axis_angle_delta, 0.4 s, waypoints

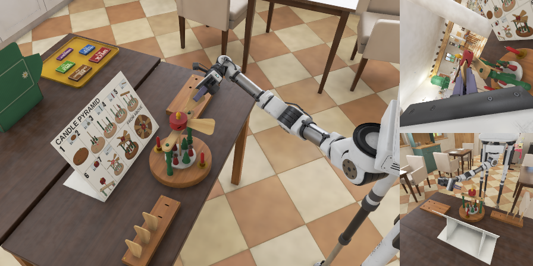R 844 -133 246, 10 99 -5, 57 -10 -81, 3. Base. Camera 418 778 1146, 28 -62 -73, -91 -41 0

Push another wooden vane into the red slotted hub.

position: 0.2 4.6 -0.2; rotation: 0.00 0.00 -1.00 1.5; gripper: 0.0
base: 0.0 0.0 0.0
